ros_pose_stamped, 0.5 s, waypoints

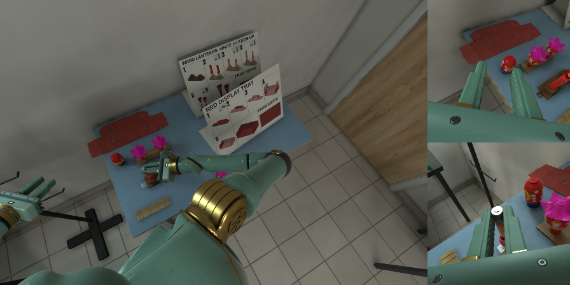R 371 -219 169, 73 58 -35, 62 -78 0, 13. L 529 19 300, 38 -75 -54, -89 -45 0, 30. Base. Camera 23 -175 997, 24 -33 -91, -78 -63 3
right_pose: {position: {x: 0.3714, y: -0.2186, z: 0.1687}, orientation: {x: -0.775, y: -0.272, z: -0.539, w: 0.187}}
right_gripper: {position: 0.0127}
left_pose: {position: {x: 0.5289, y: 0.0194, z: 0.2997}, orientation: {x: 0.747, y: -0.459, z: 0.409, w: 0.254}}
left_gripper: {position: 0.0298}
base: {forward: 0.0000, left: 0.0000, turn_left: 0.000}

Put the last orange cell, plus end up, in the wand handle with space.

right_pose: {position: {x: 0.3715, y: -0.2192, z: 0.1432}, orientation: {x: -0.775, y: -0.271, z: -0.539, w: 0.186}}
right_gripper: {position: 0.0000}
left_pose: {position: {x: 0.5296, y: 0.0187, z: 0.2993}, orientation: {x: 0.747, y: -0.458, z: 0.409, w: 0.255}}
base: {forward: 0.0002, left: 0.0004, turn_left: 0.000}
